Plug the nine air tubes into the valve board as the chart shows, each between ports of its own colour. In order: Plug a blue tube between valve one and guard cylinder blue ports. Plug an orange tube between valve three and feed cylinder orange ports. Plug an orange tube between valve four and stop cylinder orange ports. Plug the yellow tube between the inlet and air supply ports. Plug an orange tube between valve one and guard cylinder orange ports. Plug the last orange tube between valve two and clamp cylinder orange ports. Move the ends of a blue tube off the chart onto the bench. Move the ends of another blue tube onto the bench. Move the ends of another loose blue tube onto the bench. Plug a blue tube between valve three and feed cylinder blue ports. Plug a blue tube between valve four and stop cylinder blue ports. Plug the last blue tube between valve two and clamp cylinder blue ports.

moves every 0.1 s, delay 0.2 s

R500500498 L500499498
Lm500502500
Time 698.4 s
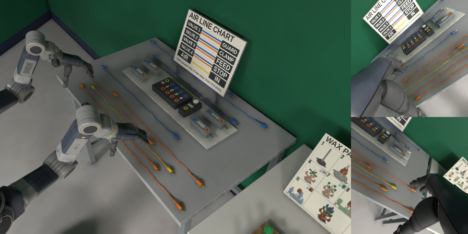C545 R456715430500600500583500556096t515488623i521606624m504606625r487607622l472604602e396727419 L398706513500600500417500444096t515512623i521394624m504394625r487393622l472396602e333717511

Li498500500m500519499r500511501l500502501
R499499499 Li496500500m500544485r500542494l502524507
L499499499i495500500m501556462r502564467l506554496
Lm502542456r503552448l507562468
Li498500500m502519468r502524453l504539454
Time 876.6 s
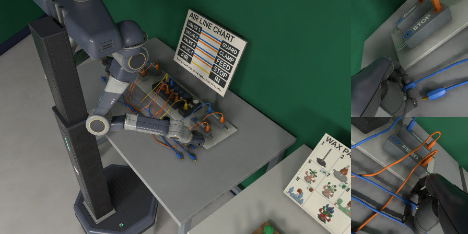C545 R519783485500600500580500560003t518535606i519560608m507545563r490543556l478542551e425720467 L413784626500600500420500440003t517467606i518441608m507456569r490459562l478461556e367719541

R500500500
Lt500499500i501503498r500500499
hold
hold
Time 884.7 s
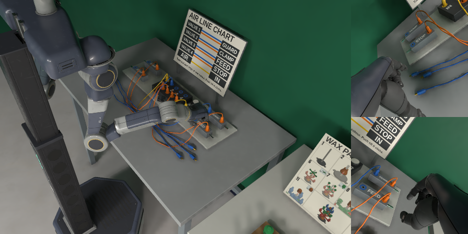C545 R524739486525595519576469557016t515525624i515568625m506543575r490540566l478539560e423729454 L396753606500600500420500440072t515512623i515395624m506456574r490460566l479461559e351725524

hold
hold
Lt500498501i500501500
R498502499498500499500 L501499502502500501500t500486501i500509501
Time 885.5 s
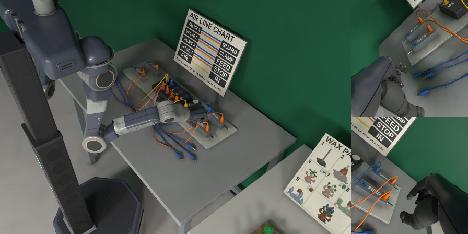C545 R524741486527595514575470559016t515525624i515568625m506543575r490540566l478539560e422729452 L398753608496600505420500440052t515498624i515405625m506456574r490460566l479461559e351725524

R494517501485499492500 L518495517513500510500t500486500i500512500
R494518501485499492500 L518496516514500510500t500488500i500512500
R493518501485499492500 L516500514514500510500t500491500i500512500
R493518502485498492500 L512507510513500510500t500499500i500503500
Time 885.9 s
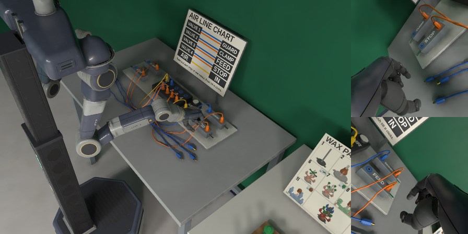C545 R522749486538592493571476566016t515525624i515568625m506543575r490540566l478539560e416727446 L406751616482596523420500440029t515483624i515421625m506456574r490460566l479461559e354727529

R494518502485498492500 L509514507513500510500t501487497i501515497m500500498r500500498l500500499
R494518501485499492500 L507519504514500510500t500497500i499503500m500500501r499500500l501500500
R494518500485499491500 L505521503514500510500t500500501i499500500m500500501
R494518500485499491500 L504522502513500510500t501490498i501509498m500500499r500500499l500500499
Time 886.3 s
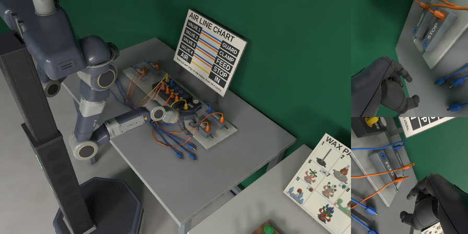C545 R520757486548583473567484573016t515525624i515568625m506543575r490540566l478539560e413725441 L411755621468585542420500440014t516474623i516434624m506456573r490460565l479461559e354728532

R494518501485499492500 L504522502513500510500t500501500i500499500m500500501r501500500l500500501
R494518501485499492500 L505521503513500510500
R495516501486499493500 L505519503512501509500m500500501r500500501l500500501
R496512501490499495500 L503514502509501507500i499497501
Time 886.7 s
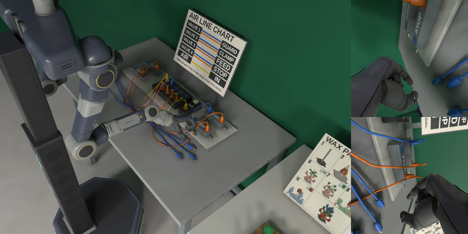C545 R518765486558569456565494576016t515525624i515568625m506543575r490540566l478539560e411724440 L413764623456569557420500439008t516470623i516437624m506456574r490460565l479461559e351727533

R498507500494499496500 L501508501506500504500
R498503499497499498500 L500503500503500502500
hold
L499500499
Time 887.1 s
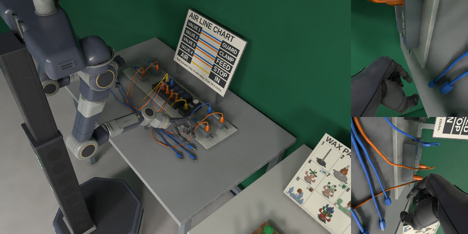C545 R517769487563558449563500578016t515525624i515568625m506543575r490540566l478539560e412725441 L414769624451558565420500440016t515475624i515432626m506456574r490460566l478461560e353728534

hold
R500500499
R500506499 L499505499500504500500
R500512499 L498511498500508500500
R499518500 L496517497500512500500
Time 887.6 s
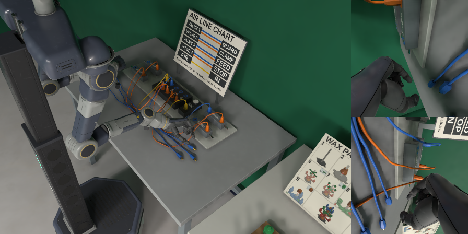C545 R517770487563558449563500578016t515525624i515568625m506543575r490540566l478539560e412725441 L414770624451557566419500441016t515475624i515432626m506456574r490460566l478461560e352728534

R499521500500499499500 L496520496500514499500
R499519499 L496519497500512499500
R499515499500500500500 L497516497500509500500
R499510500 L498511498
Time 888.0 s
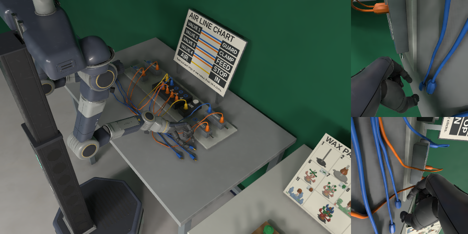C545 R517778487564557449562500578016t515525624i515568625m506543575r490540566l478539560e413725442 L414777624464558574410500456016t515475624i515432626m506456574r490460566l478461560e346726532

R500505500 L499506499
R500502499 L500502500
hold
Rt501500500
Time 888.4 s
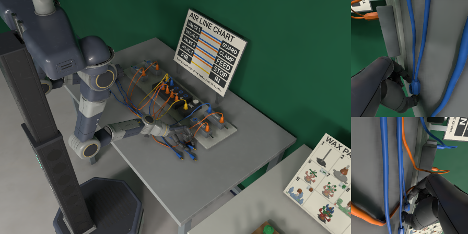C545 R517781487564557449563500578016t514525624i515568625m506543575r490540566l478539560e414726442 L413781623468557576408500461016t515475624i515432626m506456574r490460566l478461560e346725532

Lt501500501
Rt501504500i500497500 Lt501497501i501505500
Rt501511500i501490500 Lt501489500
Rt502514497i502487497m500500498r500500499l501500499 Lt501494500i501506500
Rt504528490i505472489m500500497r500500497l501500497 Lt501494500i501507500
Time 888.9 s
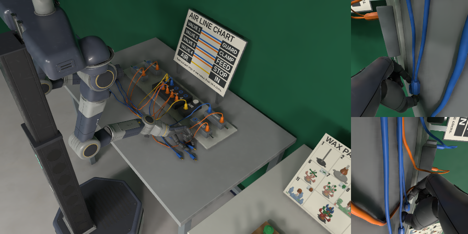C545 R517781487564557449563499578015t514525624i515568625m506543575r490540566l478539560e414726442 L413781623468557576408500461015t514475625i515432626m506456574r490460566l478461560e346725532

Rt505536482i508463480m500500497 Lt501495500i501508500
Rt505533484i507466482m500500497r500500497l501500497 Lt501498500i501505499
Rm500500497r500500497l501500497 Lt502484495i503519494m500500499r500500499l501500499
Rm500500497 Lt502480493i504523492m500500497r500500497l501500497
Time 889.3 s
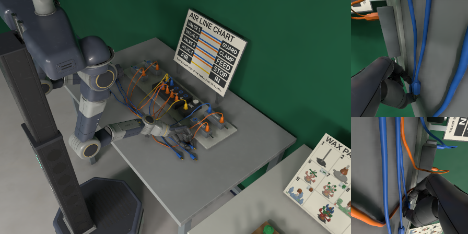C545 R517781487564557449563499578000t515536623i516560624m506543572r490540564l479539557e414726442 L414781623469557576408500462006t514467625i515436627m506456574r490460566l478461560e346725532

Rt505533483i507466482m500500497r500500497l500500498 Lt501488496i502514496
Rt505532484m500500497r500500497l500500498 Lt502486495i503517494m500500497r500500497
Rt504531485i506467483m500500497 Lt502487496i503515495m500500497r500500497l501500497
Rt504530486i506469484m500500497r500501498l500501498 Lt501489497i502514496m500500497
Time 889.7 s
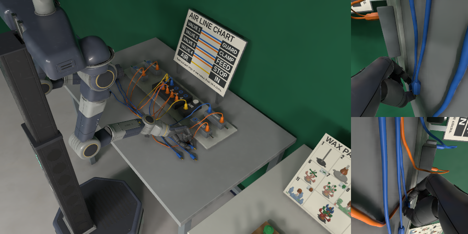C545 R517781487564557449562499578000t515537623i516560624m506544569r490540561l479539554e414726442 L414781623469557576408500462001t515464624i515440626m506456572r490460563l479461557e346725532

Rt504529487i506470485m500500497 Lt501490497i502513496m500500497r500500497
Rt503526489i505472487 L498501499499500500500t501491498i502511497m500500497r500500497l500500498
R499498499501501502500t503525489i505473488m500501498r499501499l500501499 L499495498498500500500t501493498i502509497m500500497l500500498
R499493500503501504500i505474488 L501486497496500499500t501495499i501507498m500500497r500499498l500499499
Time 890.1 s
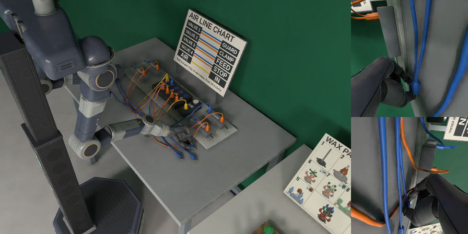C545 R517781487564557449562499578000t515536623i516560625m506544565r491540558l479540552e414726442 L414781623469557576408501462002t515464624i515440626m506456568r490460560l479461555e346725532

R499484502507502507500t502522492i504477491l500501499 L505471496493500497500t501495498i501506498m500500499r499498500l500499500
R499476503510502509500t502513496i503485495m500501499r500501499l500501499 L507460494490500496500t501496499i500505499m500500501r499499501l500499501
R500473504511502510500t501509498i501489497 L510456491488500495500i500504499m500500503r500500503l500500502
R500472505512503511500t501509498i500490497r500501499 L514455489486501495500t501494498i501506498
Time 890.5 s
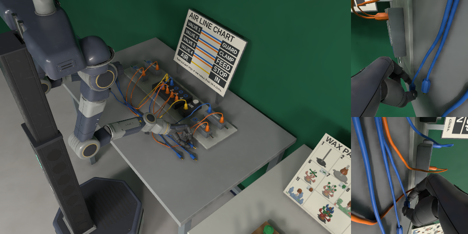C545 R517778487560564451564499577001t515536623i516560625m506545563r490541557l478541551e413726442 L415775622470563572408500462003t515466625i516440626m506456565r490459558l479460553e344725531

R500472505512503511500t501508498r500502499 L520457487485501495500i501506498
R501473505512503511500i501491497 L525460485484501494500
R501474505512503512500t501507498i501492498r500501500 L529464483484501493500t501493498
R502475505512503512500i501493498m500499501l500500501 L533470481484500491500t501489497i501510497m500500499r499499499l500500499
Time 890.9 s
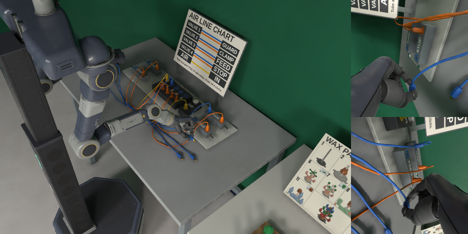C545 R516765490545582464568495573003t515535624i516560626m506546562r490543556l478542550e414726444 L423754616477580555407499463003t515466624i516440626m506456568r490459561l479460555e351727535

R503477504512503511500r500499501 L537481479485500489500t501487496i502513496m500500497r500499498l500499498
R504479504512503511500t501506498m500499502 L540490477486500488500i502512496r500500497
R504479504512503511500r500499501l501499501 L541495475487499487500t501493498i501508498m500500497r500499497l500499498
R504479504512503511500i501493498m500500502r500500501l501499501 L542497474488498486500t501494499i501507498m500500499
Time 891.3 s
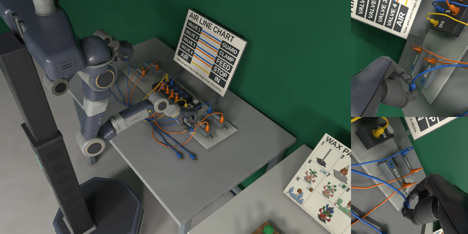C545 R517756493531592477572494570003t515535624i516560626m507545563r490543556l478542551e419728448 L437744608488592537407503464002t515465624i516440626m506456567r490459560l478460554e363730538

R504480504512503511500r500500501 L542499475488499487500r500499500l501500500
R505482505512502511500i501493498 L542499475487500488500i501506498m500500502r500500501
R507486507512502511500t501508498i501492497 L540498477486501490500t501494498r500500502l501501501
R509490509512503512500m500500499 L538498479485502493500m500500502r500501502l500501501
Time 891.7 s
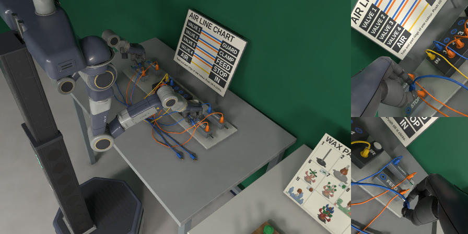C545 R519746496512599496576493565003t515534624i516560626m507544565r490542558l478541552e430730458 L458743594508598516409514461003t515466625i516440626m506456565r490458558l478459553e373730541

R511494513512503512500r500500499l500501500 L536499480483504496500l500501501e534496503
R512497514512503511500t501509497i501492497 L535499481482505498500m500500501l500500501
R512499515512503511500t501510497i501491497m500500499r500501499l500501499 L536499480483505498500t501493498
R512499515512503511500 L535499482483505498500t501491498i501508498
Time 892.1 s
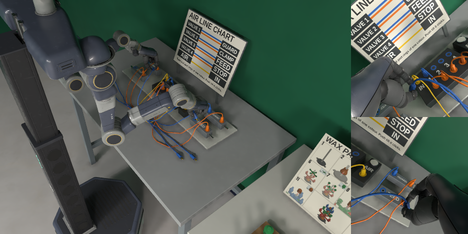C545 R523743502495599515579495561003t515534624i516559625m507544564r490542557l478541552e441730464 L476743583516598490409511461003t515465624i516440626m506456567r490459560l479460554e387729542

R511498515512503510500t501511497i502489497m500501499r499501499 L534500482483505498500t501490497i501510497m500500498r499499498l500499499
R510499514512503510500 L532501482483505498500t501489497i501511497m500500497l500499498
R509503511512503510500 L527507485484504498500t502489496i502512496r500499497
R507507508511503510500 L520513490486503497500m500499498l500499498
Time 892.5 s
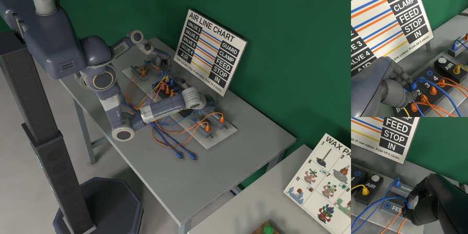C545 R528742509480592534583497556003t515535624i516559625m507545563r490543556l478542551e449728468 L492743574516592464406503467002t515465624i516440626m507456566r490458559l478459554e400724545

R503507505508502507500t501510497i501490497 L511515494490501497500m500499498r500499498
R500505502505501504500t501509497i501491497 L504513497494500498500
R499503500t501508497 L500507499497500498500t501488497
Rt501508498i501492497 Lt501491498i500508498
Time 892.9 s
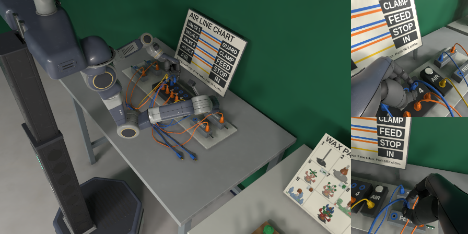C545 R531745513471584547585500553003t515535624i517559626m507545563r489543556l478542551e451727469 L500747569516583447405499470002t515465624i516441626m507455564r490458557l478458552e404722546

Lt501492498i500507498m500500501l501501500
Rt501509497i501491497 Lm500501501r500500501l501501501
Rt501510497 Lt501494498i501507498m500501502r500501502
Li501506498m500501502l500501502
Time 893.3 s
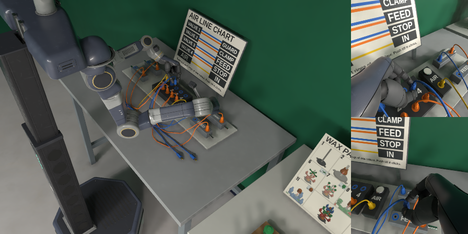C545 R531745513470582548585500553003t515534624i517559625m507545563r489543556l478542551e451727469 L500749568517582445404500470003t515465624i515440626m507455563r490457556l478458551e404722546

R496500503500500501500t501511497i501490497 L500500501500498500500t501495499m500500503r500501502
R492502509500501504500 L502502503499495500500t501494499l500501502
R488504515499501506500 L505504506498490499500t501493498
R487508517499500506500t501510497 L508506509497486499500
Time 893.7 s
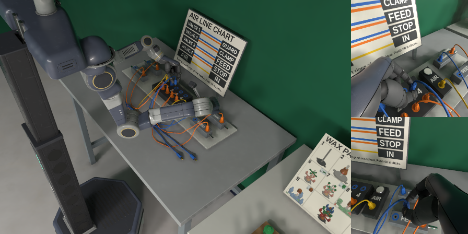C545 R530746514469582548585501553003t515535624i516560625m507545563r489543556l478542551e451728469 L501749569518582445405500468003t515466625i516440626m507456566r490458559l478460553e404722546

R488513515499500505500 L509508510497484499500
R493519508500500503500 L509509509497484499500i501507498
R497522502t501509497i501491497 L508511507498486499500t501493498
R499524499500500500500 L504517504499492500500t501492498i501508498m500500499l501499499
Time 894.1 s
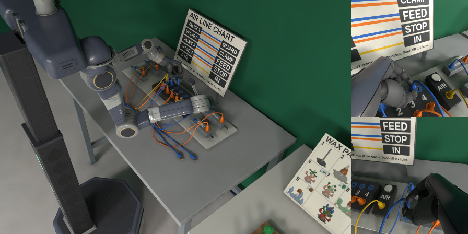C545 R526750520463580548585509552003t515535624i516560625m507545563r489543556l478542551e449728469 L505752572529579446412499452002t515465624i516440626m507456567r490458559l478460554e403723544

R499522499 L501520501500497500500
R499517500 L499519501r500500499
R499513500i501490497 L499516500
R498508500 L499511500
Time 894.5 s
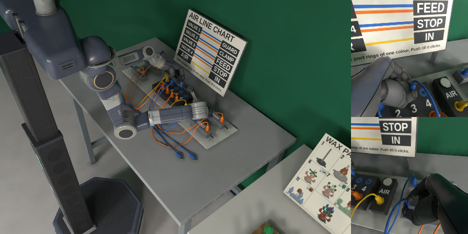C545 R525760521461579548585509553003t515534624i516559625m507545563r489543556l478542551e448728469 L508759574536578449420498440002t515465624i515440626m507456566r490458559l479459554e402723543

R499505500 L499506500t501494498i501506498
R499503500 L499503499m500500501r500500501
R499502499 L499502499i501507498l500501501
Li501508498
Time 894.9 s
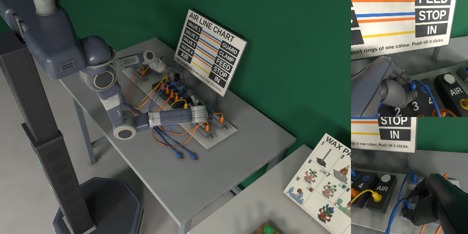C545 R525764521462579548585509552003t515534624i516559625m507545563r489543556l478542551e447728468 L508765575536578449420498440002t515465624i515440626m507456566r490458559l479459553e402724544

R498501500t502510497 Lt500492498i501509498
Rt502512497i502487496 Lt500491498i501510497m500500499r500499499l500499499
Rt502515496i503485495 Lt501490497i502511496m500500498r500499498
Rt502516495i503484494 Lt501489497m500500497l500499498
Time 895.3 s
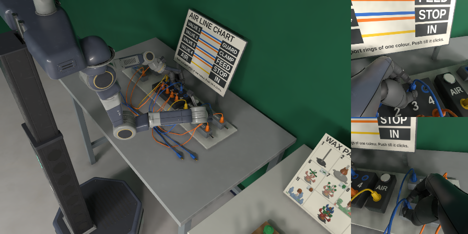C545 R525765521462579548585509552003t515534624i516559625m507545563r489543556l478542551e447728468 L508765574537578449420499440002t515465624i515440626m507456567r490459560l478460554e402724544

Rt502517494i503484494 Lr500499498l500499498
Ri502483494 Lt500493498i501507498
Rt502517494 Lt500492498i501508498l501500500
R499500500t502520493i502480492 Lt500490497i501510497m500500501r500501501
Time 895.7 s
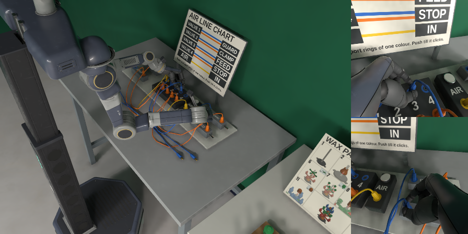C545 R525765521462579548585509552003t515535624i517559625m507545563r489543556l478542551e447728468 L508765574536578449420499440002t515465625i516441625m507456564r490458558l478459552e402724544

R499502500t503527489i505473488 L498502500t501485495i502516495
R499504499t503528488i505472487 L498504500t502478492i504522491r499500500
R498505499 L498505500t503475490i505525489m500499499
R498506499 L498507500t503472488i505527487r500499498l500500499
